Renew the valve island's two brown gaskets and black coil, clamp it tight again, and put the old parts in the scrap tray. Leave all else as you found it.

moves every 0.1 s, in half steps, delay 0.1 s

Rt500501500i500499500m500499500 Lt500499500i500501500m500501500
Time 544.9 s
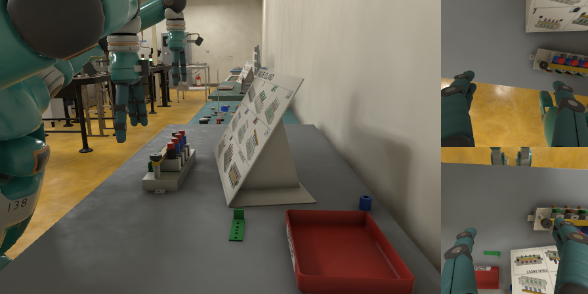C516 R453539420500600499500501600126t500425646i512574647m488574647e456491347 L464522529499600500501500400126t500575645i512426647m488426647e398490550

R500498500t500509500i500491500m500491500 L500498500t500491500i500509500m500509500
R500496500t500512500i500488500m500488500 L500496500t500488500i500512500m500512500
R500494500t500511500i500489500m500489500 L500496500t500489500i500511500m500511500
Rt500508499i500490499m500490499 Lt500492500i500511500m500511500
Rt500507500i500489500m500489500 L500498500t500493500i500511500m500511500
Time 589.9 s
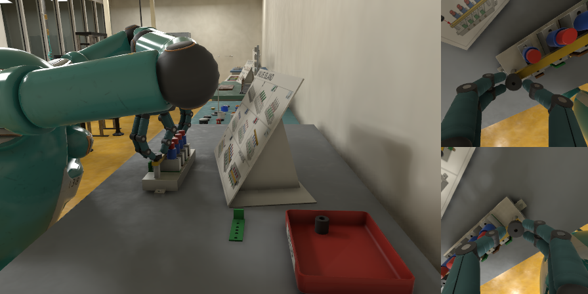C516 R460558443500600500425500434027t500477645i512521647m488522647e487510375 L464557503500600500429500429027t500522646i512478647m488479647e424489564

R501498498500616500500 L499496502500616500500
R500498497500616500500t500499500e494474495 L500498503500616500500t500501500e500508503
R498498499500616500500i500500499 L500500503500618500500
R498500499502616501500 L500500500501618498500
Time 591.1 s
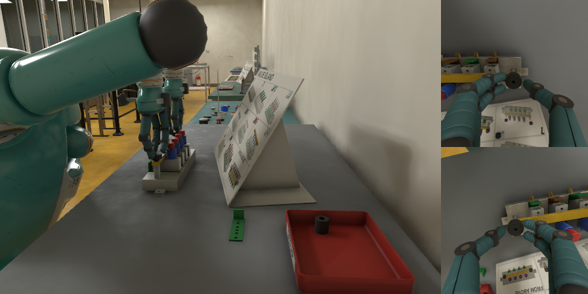C516 R459557443500600500532500595029t500476645i512522646m488522647e483495372 L464556503500600500526500596028t500523646i512478647m488478647e425497567

R499498502502618501500 L501498498500618500500
R499500502502616501500e490472500 L501502498500616500500
R499500502502616501500 L501500498501616498500
R499500502502616501500 L501500498501616498500
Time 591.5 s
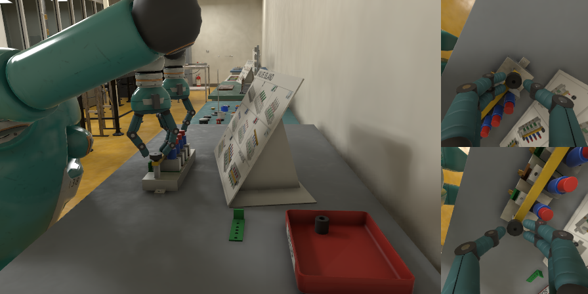C516 R459557443500600500593500536029t500476645i512522646m488522647e481490372 L464556503500600500591500541028t500523646i512478647m488478647e426500567

R499502502500618503500 L501504498500616500500e504512501
R500504503500616500500 L500506500500616500500
R500508503500616500500 L498508499500618500500e500508503
R502512501500608500500e492482504 L498512499500610500500
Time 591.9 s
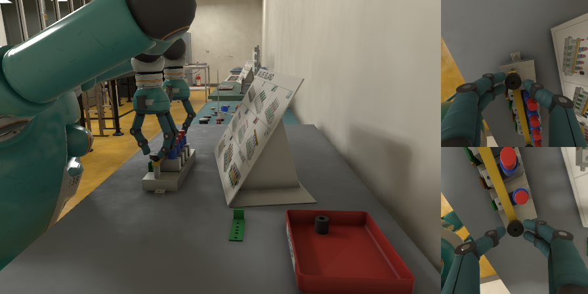C516 R459558443500600500587500452029t500476645i512522646m488522647e480486373 L464557503499600500590501457028t500523646i512478647m488478647e427502567

R502506501500568500500 L500506497501568498500
R500502500500524500500 L500500500501524498500
L500500500
hold
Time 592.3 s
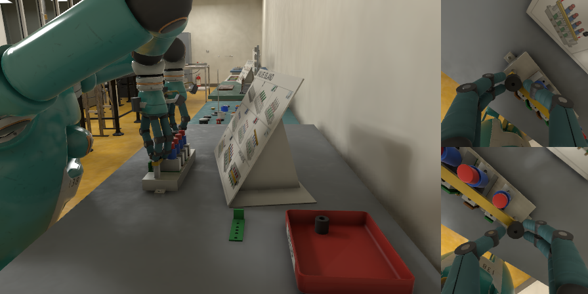C516 R459559443500600500560500420029t500476645i512522646m488522647e478483374 L464558503500600501565500424028t500523646i512478647m488478647e428504567

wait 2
R500498500500498500500t500505500i500496500m500494499 L500500500499496502500t500495500i500505500m500506500
R500498500500486500500 L500500500499486502500
R500500500500446500500i500496500 L500500500500446500500t500495500i500505500m500506500
R498500499500404500500t500499500i500496500m500501500 L502500501500404500500t500497499i500503499m500503499
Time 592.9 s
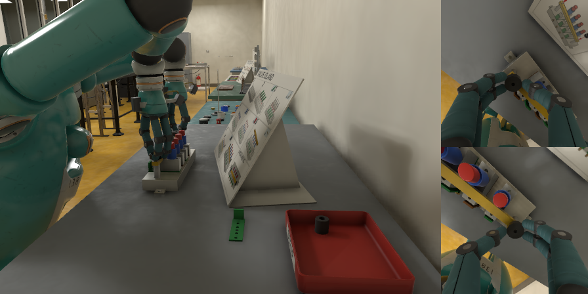C516 R459559443500600500564500423024t500479645i512520646m488520647e479483374 L464558503499600500568501427023t500520646i512480647m488481647e428504567

R498500499500384500500t500503499i500499500m500498499e508520496 L502500501500384500500t500491497i500507498m500508497e496486502
R500502497500382500500t500509497i500494498m500493498 L500500503500382500500t500488495i500509496m500510496
R500500497500382500500t500516494i500490496m500488496 L500500503500380500500t500487495i500511496m500511496
R501500498500382500500t500516494i500487495m500488496e508520499 L500500503500382500500t500486494i500512496m500511496e493490499
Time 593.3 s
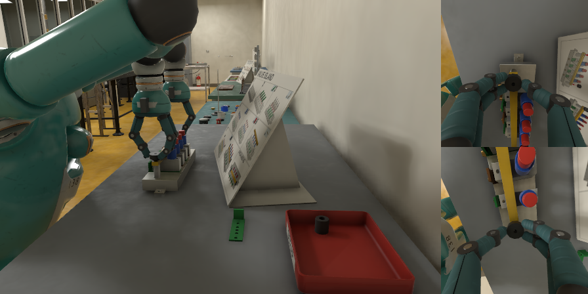C516 R459559443500600500598500481023t500479645i512520647m488519646e480488373 L465558503500600500599500486021t500519646i512480647m488482647e427502567

R501500498498380499500i500487495 L499498502500382500500t500484494m500512496
R501498498500380497500 L499498502500380500500t500485494i500513496
R501500498500380500500 L499498502500380500500e496488499
R501500498500380500500 L497498500500380500500
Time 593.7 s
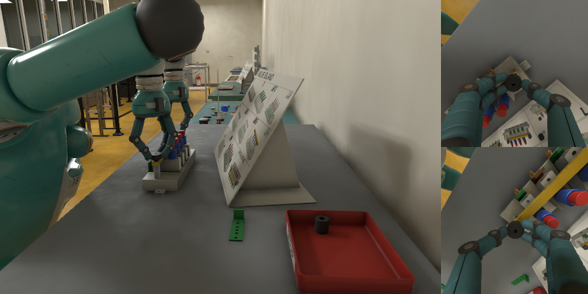C516 R459559443500600500577500564019t500482645i512519646m488517646e482493373 L464558503500600500573500568020t500519645i512481647m488482647e426500567

R503498500500380500500e506516499 L497498500499380502500e494484498
R502498501498382499500 L498498499499382502500
R502500501500382497500 L498498499500380500500
R502500501500380500500 L498498499500380500500e497488498
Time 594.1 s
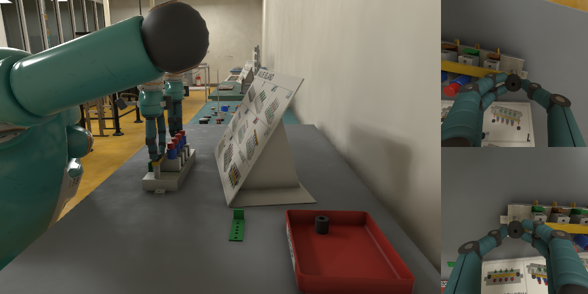C516 R459559443500600500487500599019t500482645i512519646m488517646e484497373 L464558503499600500482500598020t500519645i512481647m488482647e425497566

R502498501500380500500e504514501 L498498499500380500500
R502498501500380500500 L500498497500380500500
R502500501501380498500 L500498497498380499500
R502500501500382500500 L500498497498382499500e495484496
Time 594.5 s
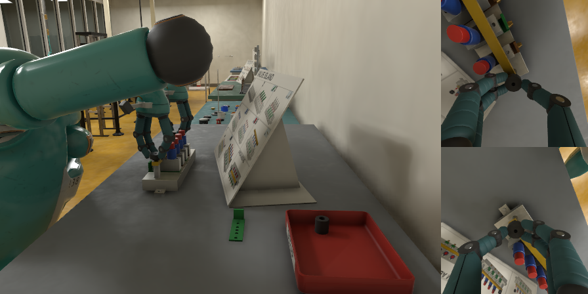C516 R460559443500600500415500552019t500482645i512519646m488517646e485502373 L464558503500600501412499547020t500519645i512481647m488482647e425495566

R500498500498380499500 L500498497500382500500
R499498502500380497500e504514508 L501498498499380502500
R499500502501380498500 L501498498499380502500
R499500502500380500500 L502498497500380500500e499486494
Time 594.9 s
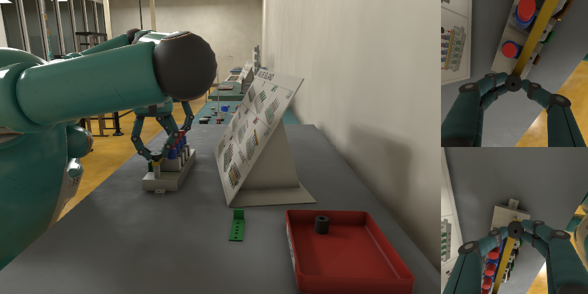C516 R460559443500600500406500466019t500482645i512519646m488517646e486507374 L464558503500600500408500461020t500519645i512481647m488482647e424492565

R500500500498382499500 L502498497500380500500
R500498500501390498500e502516504 L501498498500388500500
R500500500500430500500 L503498500500430500500
R500500500500474500500 Lt500487495i500511496m500510496
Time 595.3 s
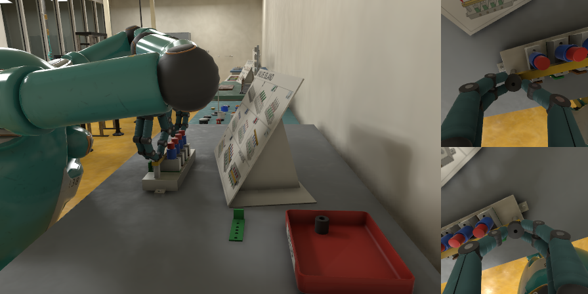C516 R459559444500600500465500406019t500482645i512519646m488517646e487511375 L464558503500600500471500404020t500519645i512481647m488482647e424490564

Lt500490496i500509497m500508497
Lt500488495i500510496m500510496
Rt500511496i500490497m500492498 Lt500490496i500508497m500508497
R500498500500502500500t500504499i500497499m500497499 L500498500500502500500t500496499i500503499m500503499
R500498500500506500500t500499500i500501500m500501500 L500496500500506500500t500501500i500499500m500499500
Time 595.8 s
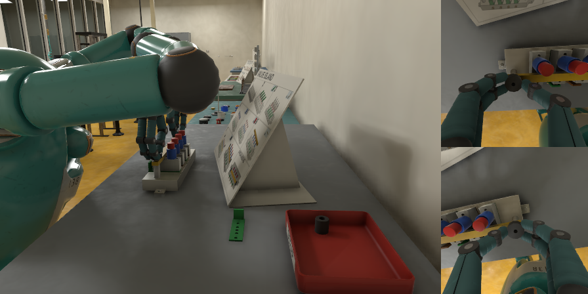C516 R459559444500600500475500403020t500482645i512519646m488518646e487512376 L464558502500600500481500402021t500519645i512481647m488482647e424489564

R500498500500516500500t500498500i500502500m500502500 L500496500500516500500t500502500i500498500m500498500
R501496498500532500500t500498500i500502500m500502500 L500496500500532500500t500503500i500497500m500497500
R501494498500566500500 L500496500500568500500e499500502
R501494498500598500500 L500496500500600500500m500498500
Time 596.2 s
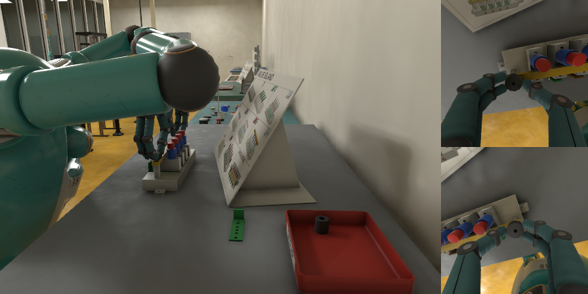C516 R460558444500600500457500410025t500479646i512521646m488520646e487511375 L464557502500600500463500407026t500522646i512478647m488479647e424490564

R501494498500614500500i500499500e495472493 L499494502500612500500
R501494498500618500500i500499500 L499494502500616500500m500499500
R500494500502616501500 L499496502500616500500e499506504
R500498500502616501500t500499500i500501500m500501500 L499498502500616500500i500501500
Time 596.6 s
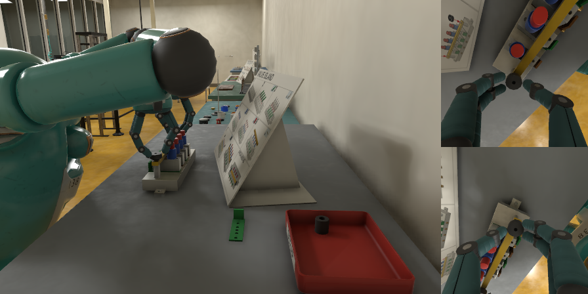C516 R460557443501600500408500462025t500478645i512521646m488521646e486505374 L464556503500600500410500456028t500523646i512477647m488478647e424492565

R500500497500616503500 L499500502501618498500
R500502497500616503500e495478496 L500502503501618498500
R498500499500616500500t500499500m500501500 L502500501500616500500
R498498499500616500500 L502500501500616500500e502508501
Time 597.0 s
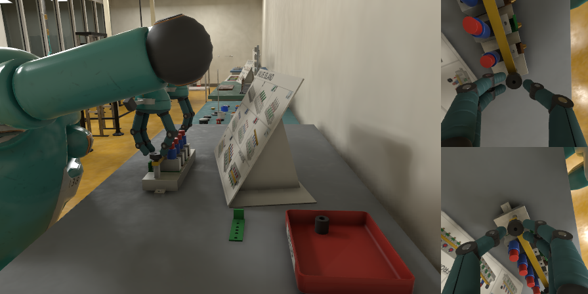C516 R460557443500600500417500555027t500478646i512522646m488521646e485501373 L464556503500600500414500551028t500523646i512478647m488478647e424494566

R498500499502616501500e491474495 L502500501500616500500
R498500499502618501500 L502498501500618500500
R500498500500618500500 L500500500501616498500
R500500500499616502500 L500502500501616498500
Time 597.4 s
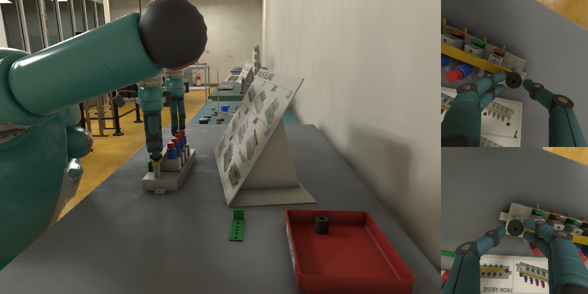C516 R459557443500600500489500599028t500477646i512522646m488522646e483496372 L464556503500600500483500599028t500523646i512478647m488478647e425496567

R499500502500616503500e493476499 L503500500500618500500e504510498
R497500500502616501500 L503500500500616500500
R497500500500618500500 L501500498501616498500
R499500502500616500500 L501500498501616498500e506510499
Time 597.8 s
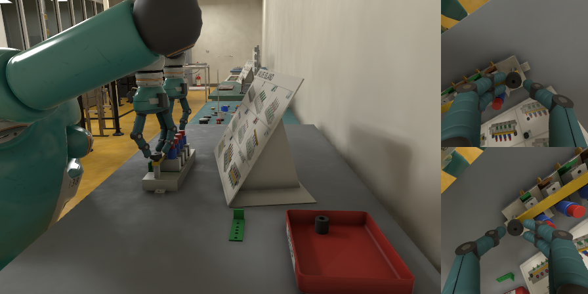C516 R459557443500600500569500572028t500477646i512522646m488522646e481491372 L464556503500600500565500576028t500523646i512478647m488478647e426499567

R500498503502616501500 L501500498501618498500
R499500502502616501500e489474501 L501500498500616500500e502508497
R500504500500618500500 L500502497500616500500
R502504501500618500500 L498504499501618498500
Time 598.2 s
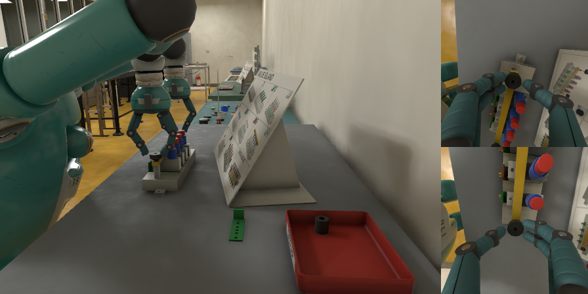C516 R459557443500600500600500493028t500477646i512522646m488522646e480486373 L465556503500600500600500499028t500523646i512478647m488478647e427501567

R500508503502616501500 L498510499501616498500e504514501
R500510503502608501500 L500512500500608500500e503508500
R500506500500568500500 L500506500500568500500e502508501
R500502500 L500502500500526500500
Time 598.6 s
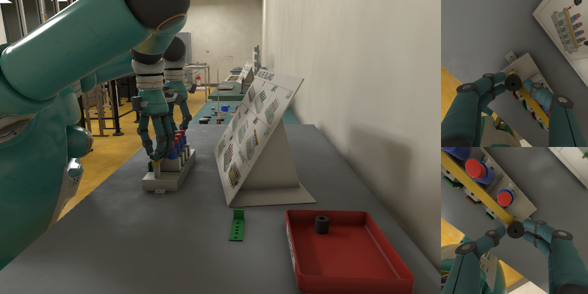C516 R459559443500600500564500423028t500477646i512522646m488522646e478482373 L464558503500600500568500427028t500523646i512478647m488478647e428504567

hold
R500500500500500500500
hold
Rt500504500i500496500m500496500 L500500500500498500500t500495500i500505500m500505500
R500500500500496500500t500505500i500495500m500495500 L500500500500496500500i500506500m500506500
